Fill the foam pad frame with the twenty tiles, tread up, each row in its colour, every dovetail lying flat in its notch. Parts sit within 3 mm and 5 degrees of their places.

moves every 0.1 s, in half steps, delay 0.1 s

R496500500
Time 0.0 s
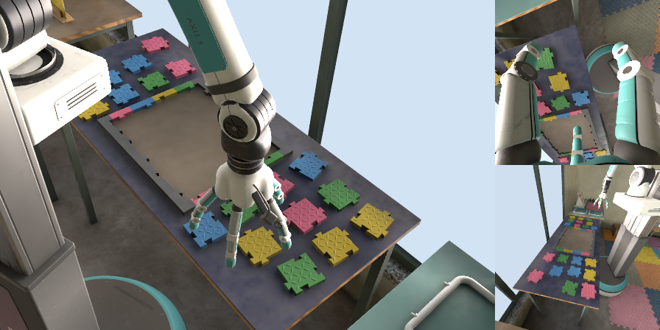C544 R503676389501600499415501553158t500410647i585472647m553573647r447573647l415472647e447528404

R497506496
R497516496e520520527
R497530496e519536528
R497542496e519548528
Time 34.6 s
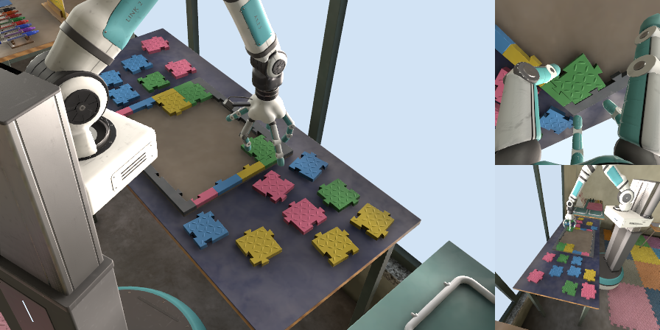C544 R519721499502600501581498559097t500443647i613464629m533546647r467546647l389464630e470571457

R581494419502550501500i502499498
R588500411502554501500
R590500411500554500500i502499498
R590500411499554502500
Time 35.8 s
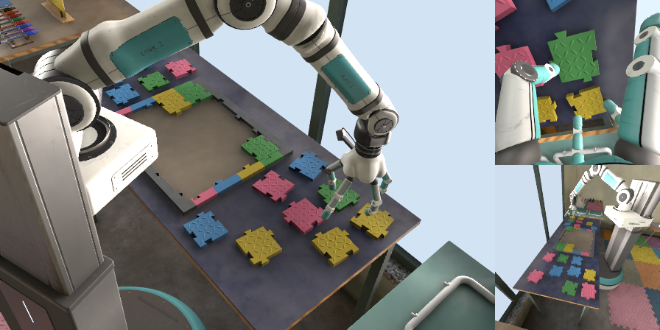C544 R575721446500600500586501449098t500443646i613463629m533546647r467546647l387463629e496588428

R536514460500524500500
R517512477499512497500
R504508489499504497500
R497506496
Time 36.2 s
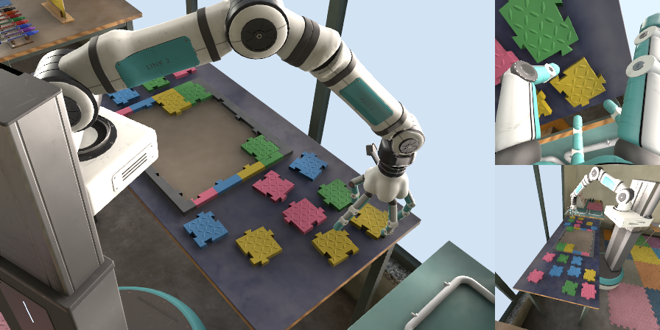C544 R584725437499600500574501433098t500443646i613463629m533546647r467546647l387463629e500597423

R496506498
hold
hold
R496500498
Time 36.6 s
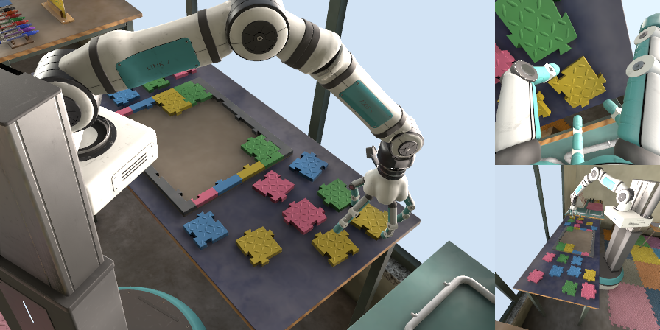C544 R585726436500600500574500432098t500443646i613463629m533546647r467546647l387463629e501598423

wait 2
R498506499
R498514499
R498522499
R496524498t500502500m499499500r501499500
R496520498t500505500m497496500r503496500
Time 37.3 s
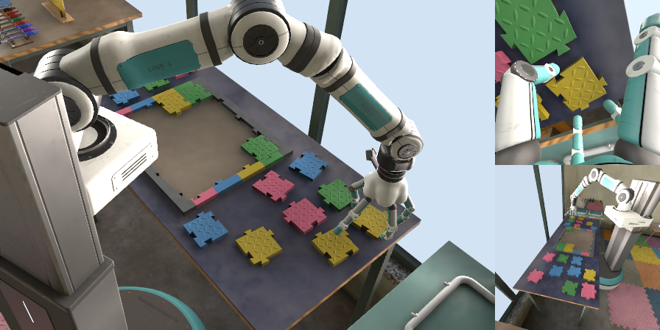C544 R585729437500600500574500432098t500443646i613463629m533546647r467546647l387463629e501600423

R496514498
Rt500505500m497496500r503496500
Rt500505500m497496500r503496500
Rt500502500i499500501m498498500r501498500l501500501
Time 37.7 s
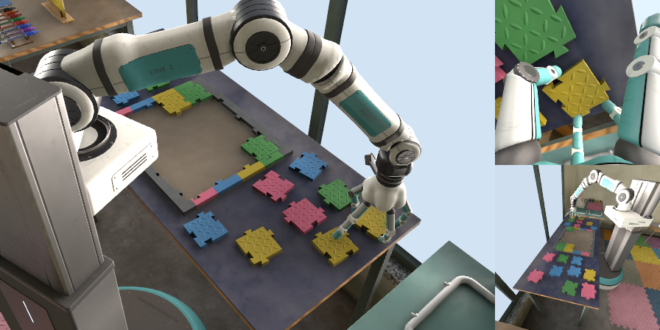C544 R585732437500600500574500432089t500448646i613463629m531542647r470542647l387463629e502602423

Ri498501502l503501502
Ri497501503l503501503
R496498498t500503500m499498500r501498500l503501503
R496490498i498501502l504501503
R495478497l502501501
R493464501m499498499r502498499
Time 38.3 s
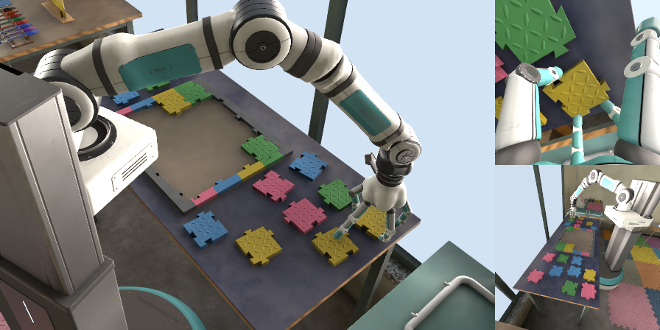C544 R585731437500600500574500432086t500449647i610464632m530541647r470541647l391465633e502602423

R486456504500496500500i499500501l501501501
R469454515500486500500
R445462529502474501500
R419478547502462501500
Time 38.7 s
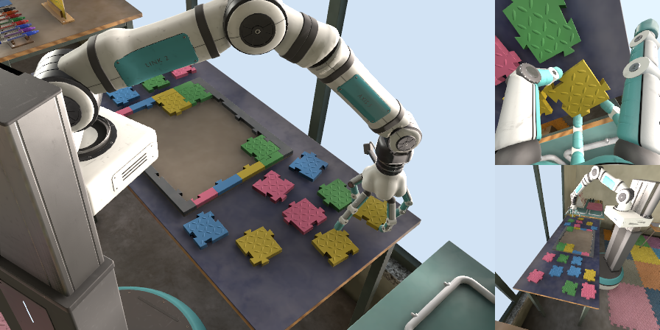C544 R582722438500600500577500436084t500450647i609465633m529541646r471541646l393466634e499593424

R401492560500452500500
R391498565500446500500
R387498568500444500500
R385498567501444503500
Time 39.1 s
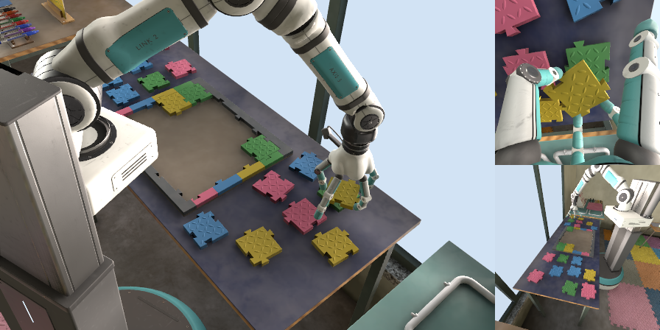C544 R566719449501600500592499460084t500450647i609465633m529540646r471540646l394466635e490580430

R385498567501444503500
R385500567502444501500
R385502567502444501500
R385506567501444503500t500503499m499498500r500498500
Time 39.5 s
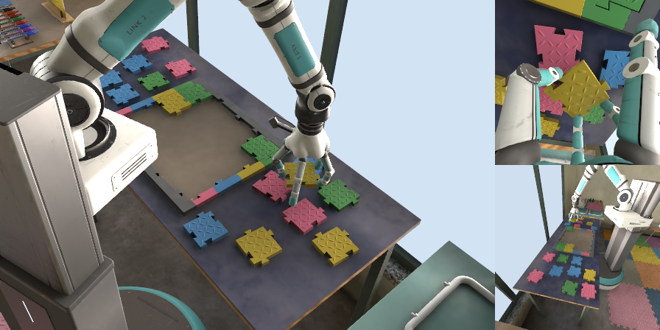C544 R539719466501600500600499506084t500450647i609465633m529540646r471540646l394466635e479570439

R388510566501444503500
R392514564502448501500
R402516558502452501500
R424518543502462501500r501498500
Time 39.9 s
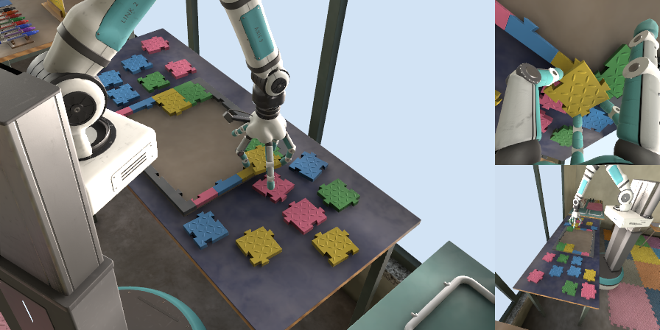C544 R518720479500600499591500542083t500451646i609465633m529540646r471540646l394466635e470566448

R449518527502476501500
R473514512502488501500
R489510503502494501500
R498508499
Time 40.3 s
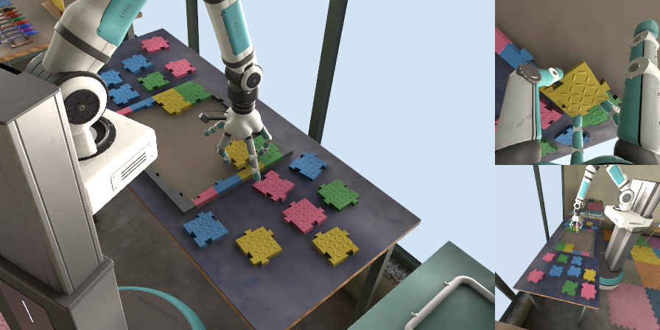C544 R503724488501600500578500563082t500451646i609465633m529540646r471540646l394466635e466566455

R501508498
hold
R500502496
R500502496
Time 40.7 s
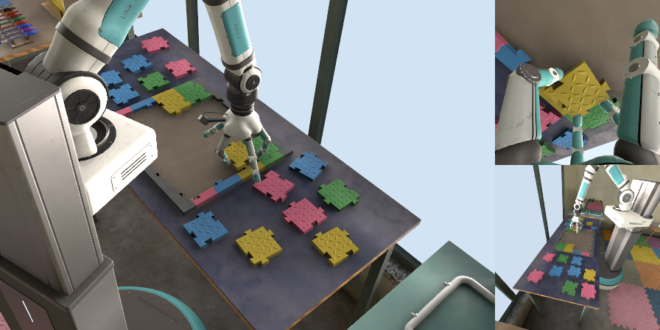C544 R502726488500600500577500564082t500451646i609465633m529540646r471540646l394466635e466567455

hold
hold
R499500497
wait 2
R499502497
R498504499500502500500
R498508499
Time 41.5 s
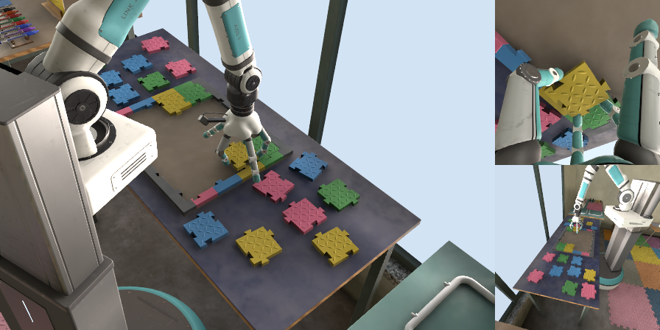C544 R502726488500600500577500563082t500451646i609465633m529539646r471540646l394466635e467567455

R497508496
R497506496
R499504497
hold
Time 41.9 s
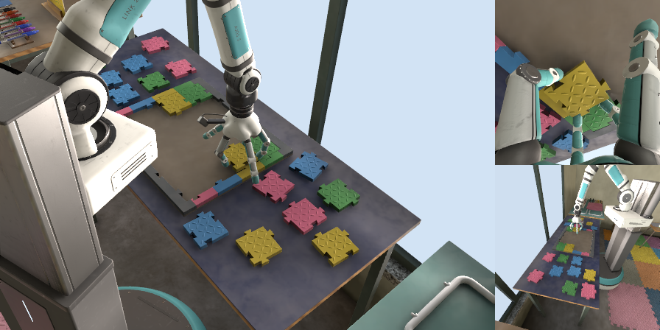C544 R502727488500600500578500563082t500451646i609465633m529539646r471540646l394466635e467568456

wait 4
Rt500501500m499500500r501499500
R500502496t500499500m500500501r500500501
Rm500501500r500501500
Rt500499500m501501500r499501500
R499500497t500499500
R499498497t500498500m501502500r499501500
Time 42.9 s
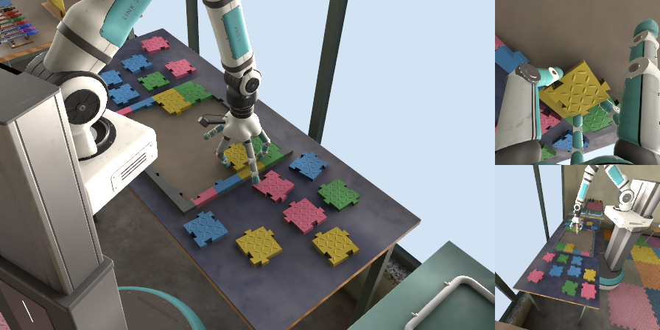C544 R502727488500600500578500563084t500450646i609465633m529540646r471541647l394466635e467568456

R499492497t500495500m504505500r497504500
R500484496t500499500i501500499m501502500r499501500l498499498
R504474493t500496500i502499498m503503500r497503500l497499497
R509468487500498500500i503499497m502503500r498503500l495498496
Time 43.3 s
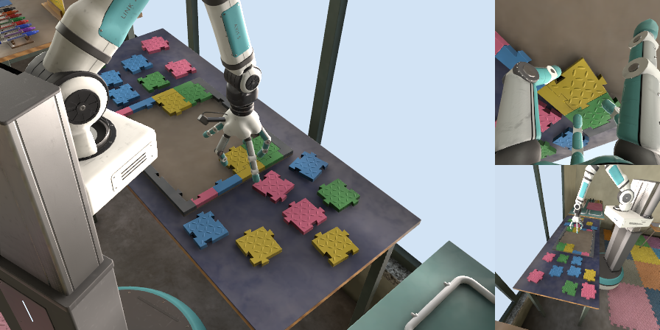C544 R502725488500600500578500563090t500447646i608465633m531543647r469543647l393466634e466567455

R528472470500494500500t500497500r498503500l495498496
R549480449501490503500
R571496429501486503500i504499496
R583510420500484500500l499500499
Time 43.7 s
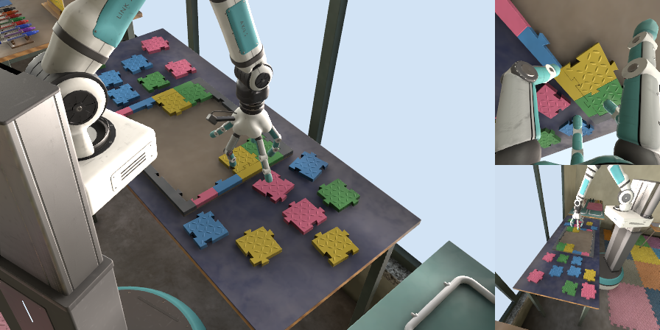C544 R510719481500600500574500567097t500444646i609464633m533546647r467545647l388464630e466564449

R575522427500484500500
R557524442500488500500
R533520466
R513514484501498498500l498499498
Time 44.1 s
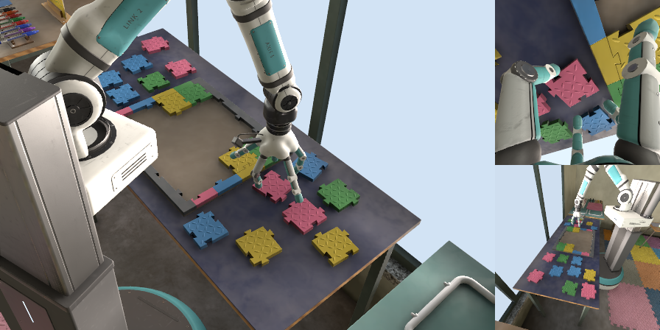C544 R525724467499600500567500574097t500444646i609465633m533546646r467546647l389464631e476568442

R501510494
R497508496
hold
R499502497
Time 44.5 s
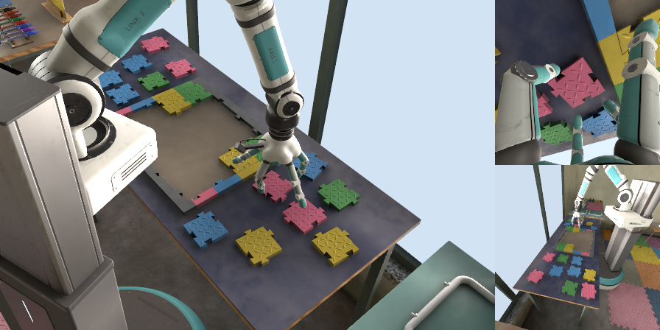C544 R525726466500600500567500574097t500444646i609465633m533546646r467546647l387463629e478570441

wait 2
R499508497
R499516497
R499522497
R499524497t500502500m499498500r501499500
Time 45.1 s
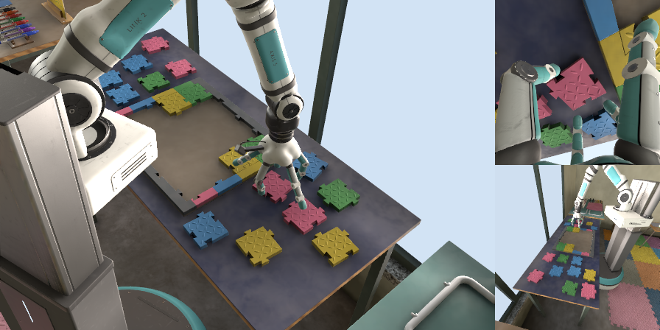C544 R526728466500600500567500574097t500444646i609465633m533546646r467546647l387463629e479571442

R499522497t500505500m497496500r503496500
R499516497500500500500
Rt500505500m497496500r503496500
Rt500501500m500499500r500499500
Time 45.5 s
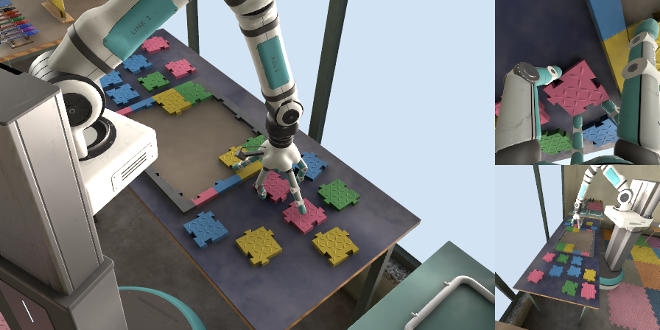C544 R526732466500600500567500574089t500448646i609464632m531543647r469542647l387463629e482574443

Rt500502500i502499498m499498500r501498500l502500502
Ri501500499l503501503
hold
R499500497t500502500i499500500r502498500l503501503
R499490497
R499478497m499498500
